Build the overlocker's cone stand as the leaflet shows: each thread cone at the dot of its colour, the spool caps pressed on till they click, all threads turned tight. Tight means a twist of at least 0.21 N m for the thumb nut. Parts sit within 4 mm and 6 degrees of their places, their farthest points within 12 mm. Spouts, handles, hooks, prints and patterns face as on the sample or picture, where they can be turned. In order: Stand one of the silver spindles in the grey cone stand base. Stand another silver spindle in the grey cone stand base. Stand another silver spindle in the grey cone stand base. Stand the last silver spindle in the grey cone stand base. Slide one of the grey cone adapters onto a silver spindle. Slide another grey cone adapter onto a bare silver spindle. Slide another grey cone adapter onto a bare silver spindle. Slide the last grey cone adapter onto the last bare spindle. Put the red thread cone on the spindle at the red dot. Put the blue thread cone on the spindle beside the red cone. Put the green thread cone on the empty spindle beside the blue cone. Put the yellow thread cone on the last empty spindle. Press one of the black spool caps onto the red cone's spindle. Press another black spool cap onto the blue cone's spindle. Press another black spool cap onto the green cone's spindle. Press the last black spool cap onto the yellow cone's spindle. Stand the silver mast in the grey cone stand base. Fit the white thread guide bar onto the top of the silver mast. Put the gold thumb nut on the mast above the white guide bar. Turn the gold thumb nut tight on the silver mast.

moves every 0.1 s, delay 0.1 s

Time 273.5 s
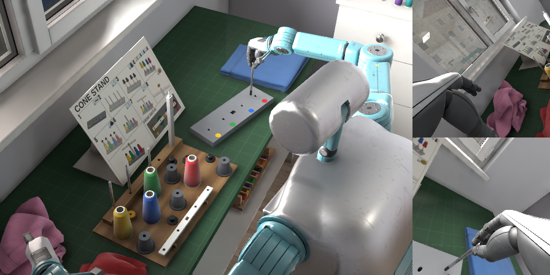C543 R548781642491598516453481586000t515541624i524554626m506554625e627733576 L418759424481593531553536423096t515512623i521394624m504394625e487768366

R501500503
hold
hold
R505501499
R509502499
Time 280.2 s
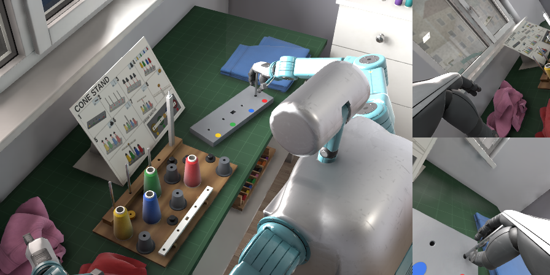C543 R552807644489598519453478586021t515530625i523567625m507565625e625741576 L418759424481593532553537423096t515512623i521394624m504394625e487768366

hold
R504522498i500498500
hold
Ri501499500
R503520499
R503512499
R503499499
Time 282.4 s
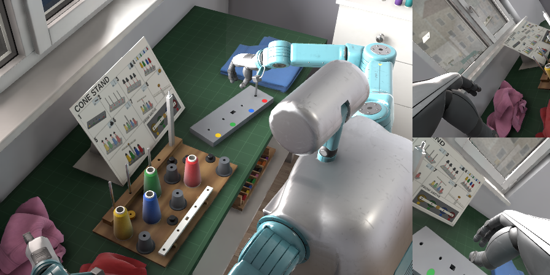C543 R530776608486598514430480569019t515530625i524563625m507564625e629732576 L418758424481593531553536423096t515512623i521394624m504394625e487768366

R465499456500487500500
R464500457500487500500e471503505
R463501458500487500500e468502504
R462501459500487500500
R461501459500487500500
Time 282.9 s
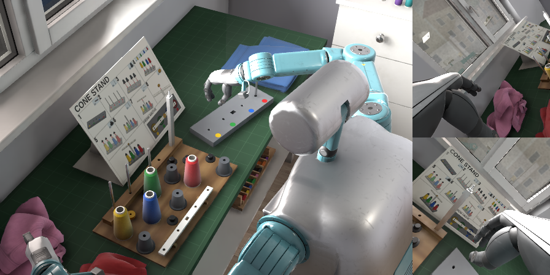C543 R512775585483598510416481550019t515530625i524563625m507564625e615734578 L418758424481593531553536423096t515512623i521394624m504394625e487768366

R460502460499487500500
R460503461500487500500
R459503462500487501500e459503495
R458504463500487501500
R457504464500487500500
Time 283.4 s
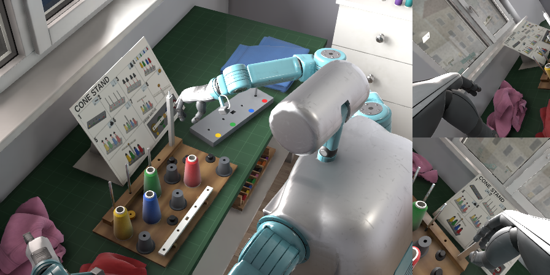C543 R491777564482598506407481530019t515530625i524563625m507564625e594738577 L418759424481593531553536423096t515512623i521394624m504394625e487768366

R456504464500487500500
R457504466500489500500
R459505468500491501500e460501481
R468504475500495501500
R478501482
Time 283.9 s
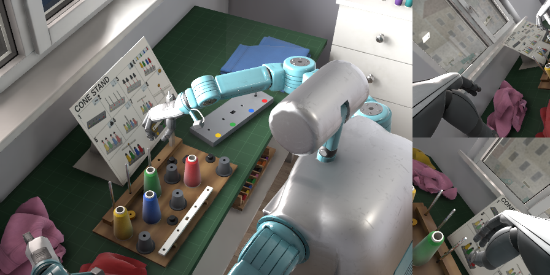C543 R469779547481598502402481511019t515530625i524563625m507564625e572739570 L418758424481593531553536423096t515512623i521394624m504394625e487768366

R490501490
hold
R500500500
hold
R500500501
R500505501
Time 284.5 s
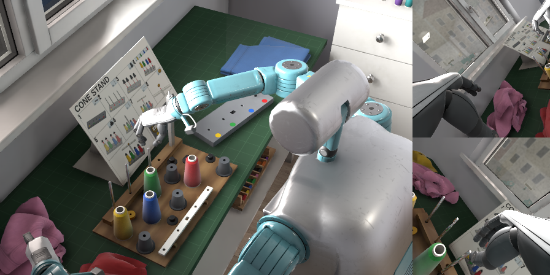C543 R465779543481598502403480511019t515530625i524563625m507564625e566739566 L418759424481593531553536423096t515512623i521394624m504394625e487768366

R499514501
R499520500t500505500i500495500m500495500
R499520500
R500514500t500505500i500495500m500495500
R500507499t500505500i499495500m500495500
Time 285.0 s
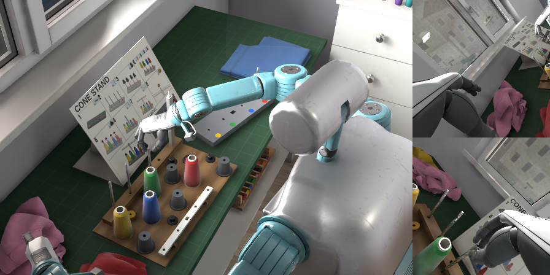C543 R465787543481598502402481511011t515534625i524559625m507560625e566743565 L418759424481593531553536423096t515512623i521394624m504394625e487768366

Rt500505500i500495500m500495500
Rt500505500i500495500m500495500
Rt500505500i500494500m500494500
Rt500502499i499499499m500499499
Rt500504498i499498498m499499498
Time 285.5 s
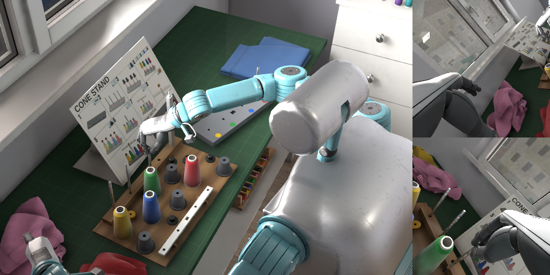C543 R464787543481598502403480511000t515539625i525553626m507553626e566744565 L418759424481593531553536423096t515512623i521394624m504394625e487768366

hold
Rt500507498i499496499m500496499
Rm500496500
hold
hold
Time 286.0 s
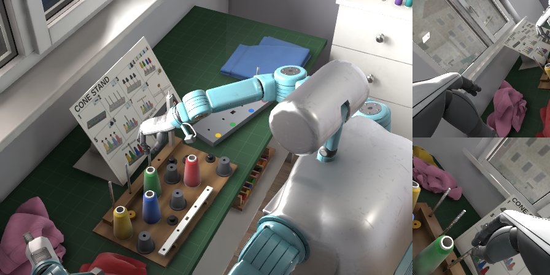C543 R464788543481598502403480511000t515540624i524553625m507553626e566744565 L418759424481593531553536423096t515512623i521394624m504394625e487768366

R500499500
R500498500
R500493500
R500485500
R500480500
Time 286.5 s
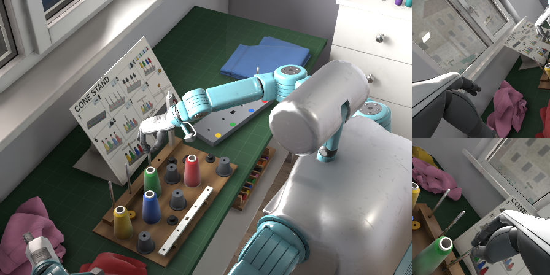C543 R464786543481598502403480511000t515540624i524553625m506553626e566743565 L418759424481593531553536423096t515512623i521394624m504394625e487768366

R500480500
R500485500
hold
hold
hold
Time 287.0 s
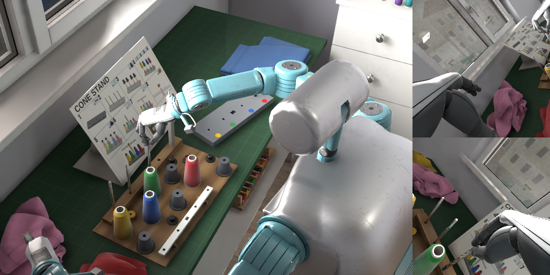C543 R464778543481598502403480511000t515540624i524553625m506553626e566740566 L418759424481593531553536423096t515512623i521394624m504394625e487768366

R505492504e504492504
R512484508500501500500
R525482517500505500500
R535488525500509500500
R542493532500511500500
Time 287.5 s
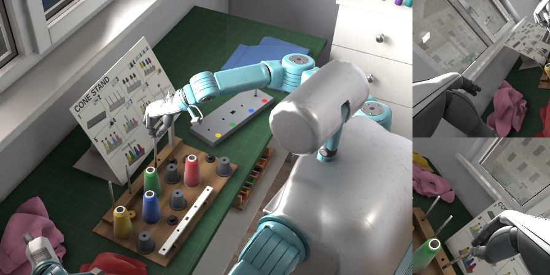C543 R471773548481598503403480515000t515540624i524553625m506553626e571737569 L418759424481593531553536423096t515512623i521394624m504394625e487768366

R544497535499512499500e542496517
R543500537499512499500e542497514
R541501538500512500500e542497511
R541502540500513500500e542498508
R540502541500513499500e541497506
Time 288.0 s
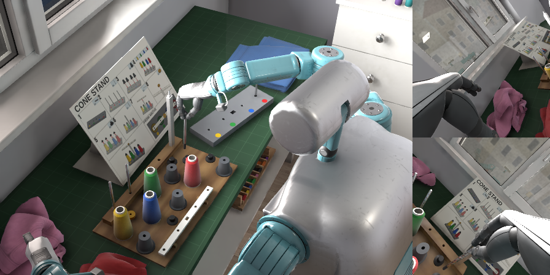C543 R493772567481598507409480535000t515540624i524553625m506553626e592736577 L418759424481593531553537423096t515512623i521394624m504394625e487768366

R538502542500512499500e538497503
R537503543500512499500e537497501
R536502544500512500500e534497499
R535503545500513500500e531497498
R533503546500513500500e527497497
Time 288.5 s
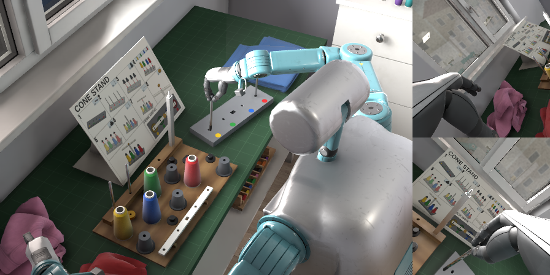C543 R513773589484598510419481555000t515540624i524553625m506553626e612734579 L418759424481593531553537423096t515512623i521394624m504394625e487768366

R532503547500512500500e523496497
R530503547501512499500e520497497
R528504546501512499500e515499497
R524505543500511500500e510499498
R521506539500509500500e505499499
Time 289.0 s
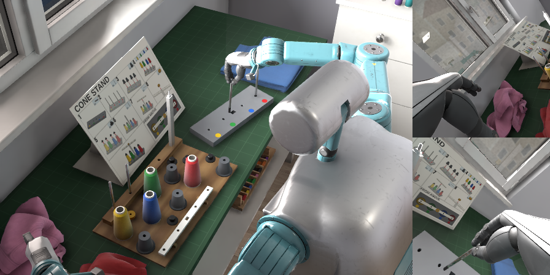C543 R529775613487598514432481571000t515540624i524553625m506553626e624733577 L418758424481593531553537423096t515512623i521394624m504394625e487768366

R515508532500506500500
R511510525501504500500
R507511516
R504510509
R501506504
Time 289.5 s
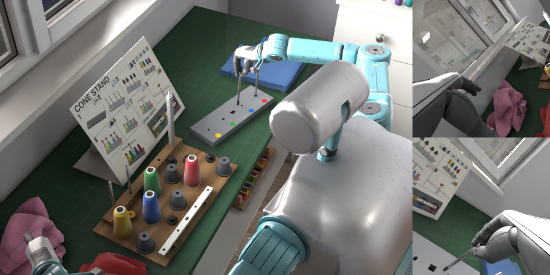C543 R535780627488598515439481576000t515540624i524553625m506553626e625733577 L418759424481593531553536423096t515512623i521394624m504394625e487768366

R500503501
R500501500
hold
hold
R503501502
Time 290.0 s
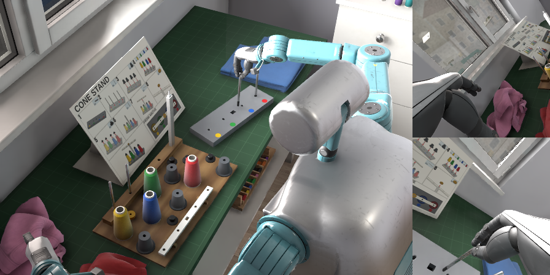C543 R536781627488598515438481576000t515540624i524553625m506553626e625734577 L418759424481593531553536423096t515512623i521394624m504394625e487768366

R506502505
R508502507
R507501506
R507501506
R506502505
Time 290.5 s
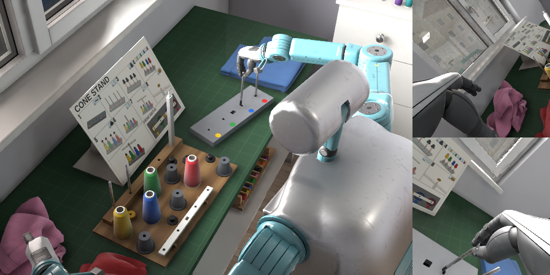C543 R539782630488598515438481576000t515540624i524553625m506553626e627734576 L418759424481593531553536423096t515512623i521394624m504394625e487768366

R504503504
R502504502
R500504500t500504499i500498500m500499499
R500504499t500500499i500501500m500502499
R500505499499500500500t500498500i500503500m500504500
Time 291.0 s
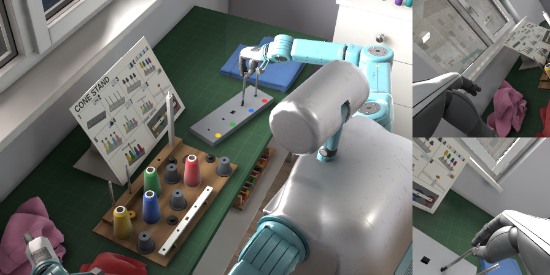C543 R540784631488598515438480576000t515540624i524553626m506553626e628734576 L418759424481593531553536423096t515512623i521394624m504394625e487768366

R500508500t500497500i500503499
R498512499i500503499m500503500
R497516497
R498522497i500501500
R499528499m500499500
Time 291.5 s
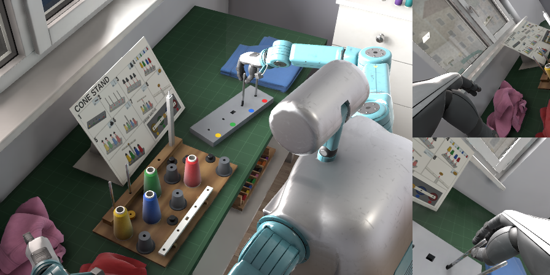C543 R539790630488598514439481577005t515537624i524557625m506557625e627735576 L418759424481593531553536423096t515512623i521394624m504394625e487768366

R499531500m500499500
R500530500
R500523499
R501516500
R500508500
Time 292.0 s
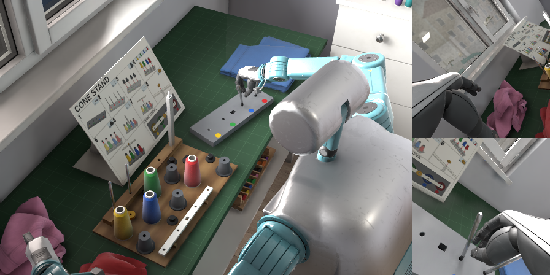C543 R539803630488598514438481577005t515537624i524557625m506556625e624740576 L418759424481593531553536423096t515512623i521394624m504394625e487768366

hold
hold
hold
R499488499502500500500t500494500i500506500m500506500
R498476495505500499500t500489500i500510500m500511500
R497463485509500497500e509487500
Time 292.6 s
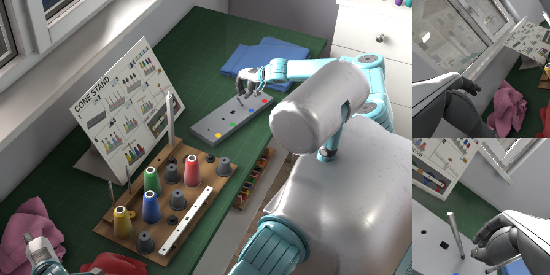C543 R539803630488598515438480576007t515536624i524558625m506557625e624741576 L418759424481593531553536423096t515512623i521394624m504394625e487768366

R494457474512500496500t500494500e508486500
R491457464514500495500
R489464458514500495500
R489478459513500496500
R491492465510500497500
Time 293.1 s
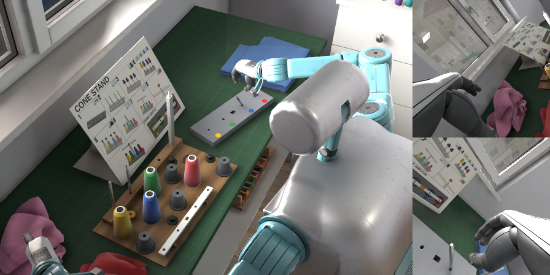C543 R536783617494593536437469571026t515526624i524567625m506567625e627736576 L418758424481593531553536423096t515512623i521394624m504394625e487768366

R494506476507500498500
R496514487
R499513495501500499500
hold
hold
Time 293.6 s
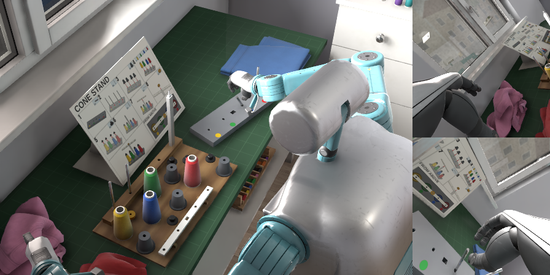C543 R533785606497589546436463567026t515526624i524567625m506567625e623739576 L418759424481593531553536423096t515512623i521394624m504394625e487768366

hold
R499505504t500501500i500501500
R498511507t500504499i499500500m500499499
R498515508t500503500i500499500m500498500
R499514508i499500500m500499500
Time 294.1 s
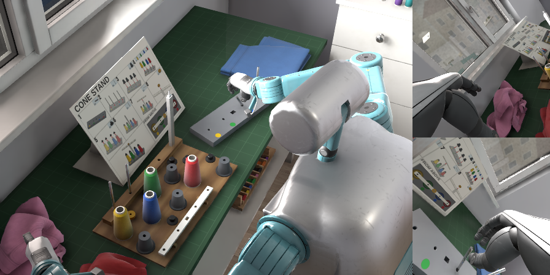C543 R533788608497589546436463567024t515528624i524567625m506567625e622740576 L418759424481593531553536423096t515512623i521394624m504394625e487768366

R499513507t500501500
R499511506i500499500m500499500
R499507503t500501500i501500500
R500503501t500502500
Ri500499500
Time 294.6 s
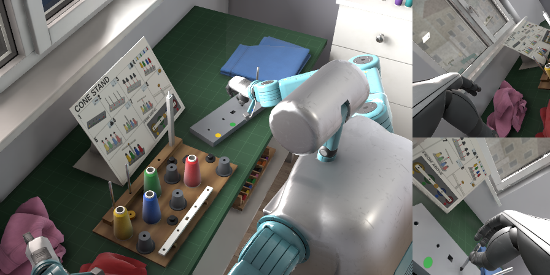C543 R532793611497589546436463567021t515530624i524567625m506565625e621742576 L418759424481593531553536423096t515512623i521394624m504394625e487768366

Rt500502500i500496500m500496500
Rt500503500
Rt500503500i500496500m500496500
Rt500503500i500496500m500496500
Rt500503500i500496500m500496500
Rt500503500i500496500m500496500
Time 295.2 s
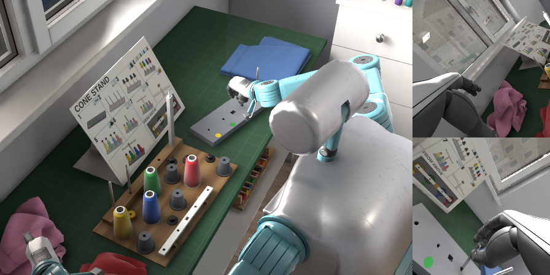C543 R532793611497589546436463567012t515534624i524562625m506560625e621742576 L418759424481593531553536423096t515512623i521394624m504394625e487768366

Rt500503500i500496500m500495500
Rt500503500i500496500m500495500
Rt499503500i500496500m500495500
Rt499504500i500495500m500496500
Rt499499500i500495500m500500499
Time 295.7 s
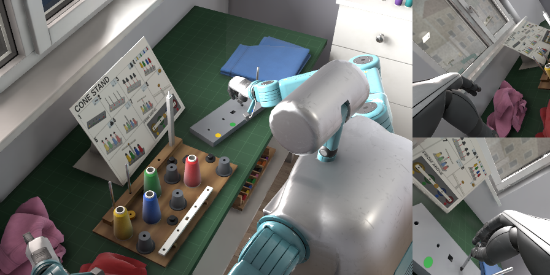C543 R532793611497589546436463567002t516538624i524556625m506554625e621742576 L418759424481593531553536423096t515512623i521394624m504394625e487768366

Rt500502499i499500500m500498499
Rt500504498i499500499
Rt501505499
hold
Rt500504499m500497499
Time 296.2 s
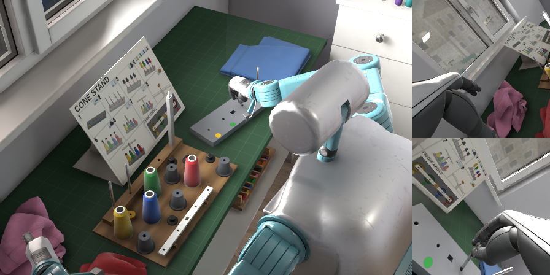C543 R532793611497589546436463567001t515538624i524555625m507553626e621742576 L418759424481593531553536423096t515512623i521394624m504394625e487768366

Ri500498500
hold
hold
hold
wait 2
R502497506497500501500
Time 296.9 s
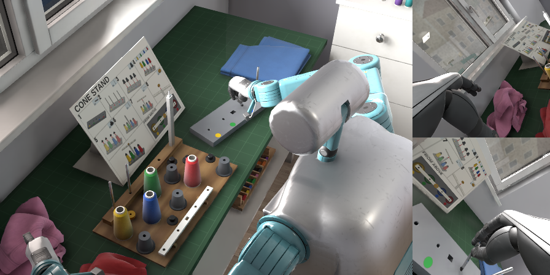C543 R532793611497589546436463567001t516538624i524554626m507553626e621742576 L418759424481593531553536423096t515512623i521394624m504394625e487768366

R504493512495500502500
R506490517493500502500
R507491518492500502500
R507492519491500502500
R507493520491500503500
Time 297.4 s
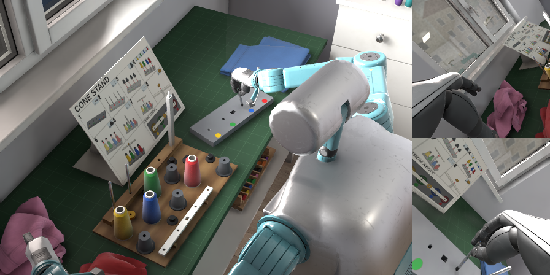C543 R534789617495593536436469571000t515539624i524555626m507551625e625739576 L418759424481593531553536423096t515512623i521394624m504394625e487768366

R506494521491500503500
R507496521492500503500
R507497520492500503500
R506498520492500503500i499497499m500501501
R505501517493500502500
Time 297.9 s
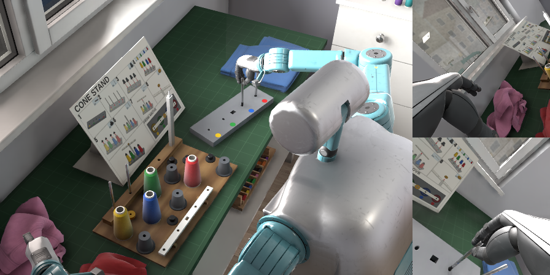C543 R538787627490597521438477575000t515539624i524555626m507551625e627736576 L418759424481593531553536423096t515512623i521394624m504394625e487768366

R504504512494500501500e498495501
R502508507e497498501
R500511503t501501500i499498499m500500499
R500517500i500499500m500500499
R500520500t500499500i500501500m500501500
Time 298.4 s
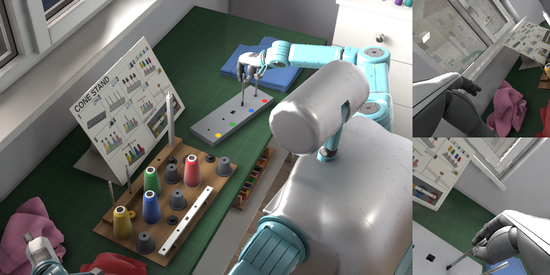C543 R539790631488598515438481576000t515539624i524554626m506551625e626735576 L418759424481593531553536423096t515512623i521394624m504394625e487768366

R500524500t500499500i500502500m500502501
R500524499t500498500i500502500m500503501
R500521499
R500516499
R500513499500500501500t500501500
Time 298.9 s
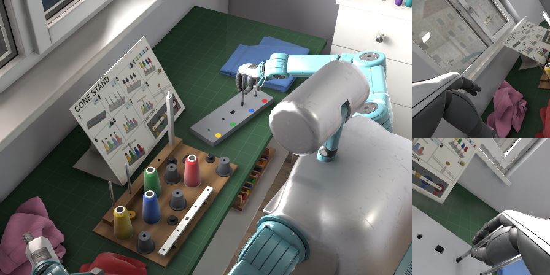C543 R539801631488598515438481576003t515537624i524557626m506554626e624739576 L418759424481593531553536423096t515512623i521394624m504394625e487768366

R501511499
R502510499
R501508500
hold
hold
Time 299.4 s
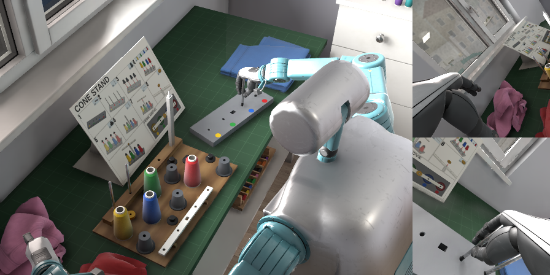C543 R539803630487598515438480576003t515538624i524557626m506555626e624740576 L418759424481593531553537423096t515512623i521394624m504394625e487768366

Rm500499500
R501509500
R502516499
R503522499t500496500i500505500m500505499
R503524498t500493500i500507500m500511499
R502520498t500493500i500507499m500512498
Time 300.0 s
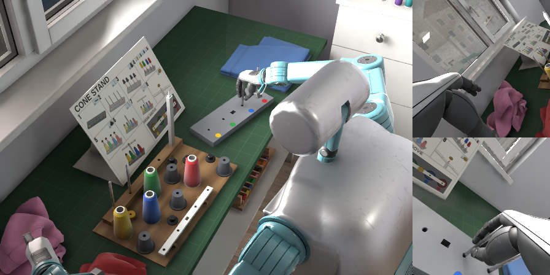C543 R539807630486598516439479576007t515536624i524559626m506557625e624741576 L418759424481593531553537423096t515512623i521394624m504394625e487768366

R503521498t500495500m500508499
Ri499503499m500501500
Rm500498501
hold
Ri500500501
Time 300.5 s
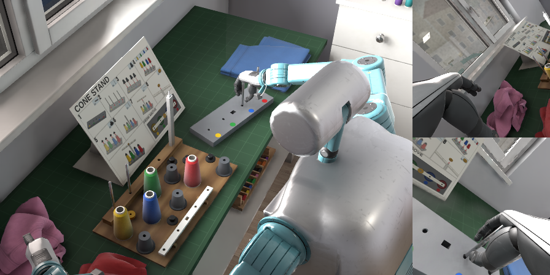C543 R539807630485597517439478576020t515530624i523566625m506565625e624742576 L418759423481593532553537423096t515512623i521394624m504394625e487768366

R504522499
R504523499i500498500
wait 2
R504512498i501499500
R504499498
R503478499
R501457500
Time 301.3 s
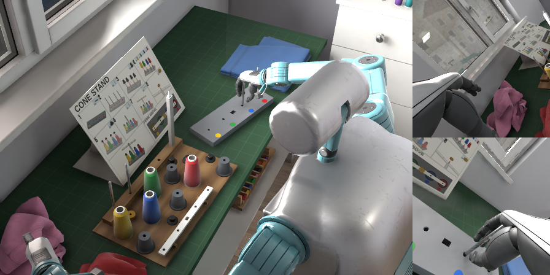C543 R540806630487598515438480576019t515530624i524564625m506564625e625742576 L418759424481593531553536423096t515512623i521394624m504394625e487768366

R500444500e508479501
R499447499e505482501
R497460495e504487500
R495474488
R487483474500497500500
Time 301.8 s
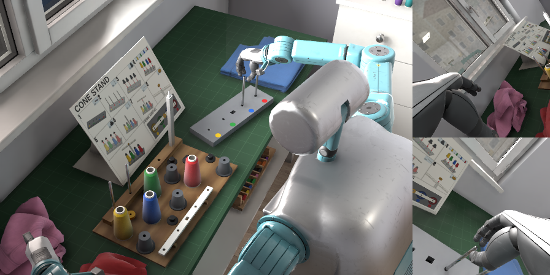C543 R540782628488598515438481576019t515530624i524564625m506564625e628733576 L418758424481593531553537423096t515512623i521394624m504394625e487768366

R478488462500494500500
R473492454500491500500
R471494452500490500500
R469496452500490500500
R467497452500489499500e478502505
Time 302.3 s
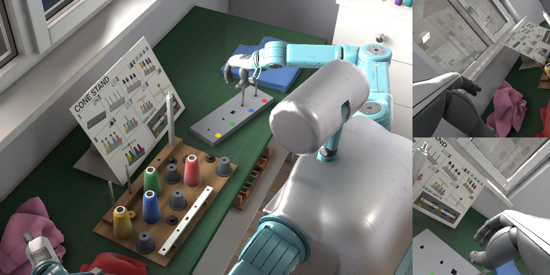C543 R527777607485598514429480568019t515530624i524564625m506564625e626733576 L418758424481593531553536423096t515512623i521394624m504394625e487768366

R466498453500489499500e474502505
R466498454499489500500e471503504
R465499454499490500500e469505503
R465499455500490500500e465505501
R463500456500490500500e462506499
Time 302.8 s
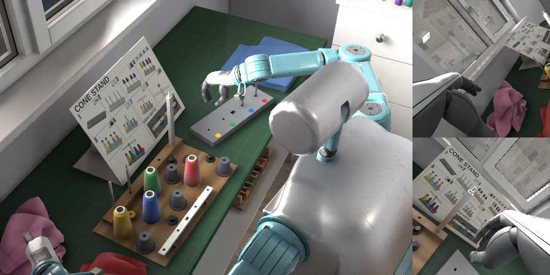C543 R510776583484598510417481553019t515530624i524564625m506564625e612735579 L418758424481593531553536423096t515512623i521394624m504394625e487768366

R462500457500489500500e461505497
R461501458500489500500e459505495
R461502458500489501500e457504492
R460503459500490501500e458504490
R459502460500490500500
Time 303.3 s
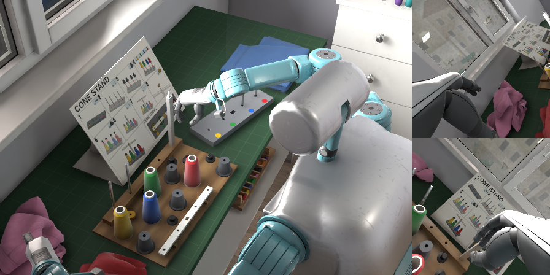C543 R490776561482598507409481537019t515530624i524564625m506564625e591737577 L418759424481593531553536423096t515512623i521394624m504394625e487768366

R458502461500489500500
R457503462499489500500
R457505463499490501500
R456505463500490501500e459500475
R456505465500491501500e459498471
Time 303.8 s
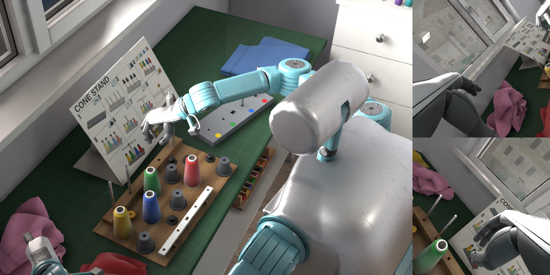C543 R468778541481598503404481519019t515530624i524564625m506564625e569739567 L418759424481593531553536423096t515512623i521394624m504394625e487768366

R458504467500493501500
R468503473500496501500
R478502481
R489500491
R496500497500500500500
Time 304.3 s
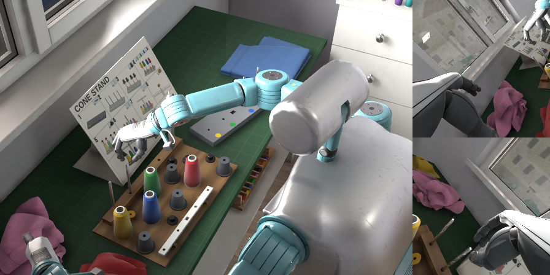C543 R451779527481598502402481511019t515530624i524564625m506564625e552739553 L418759424481593531553536423096t515512623i521394624m504394625e487768366

hold
hold
R499509501
R498518502t500502500i500498500m500498500
R499521501t500504500i500496500m500496500
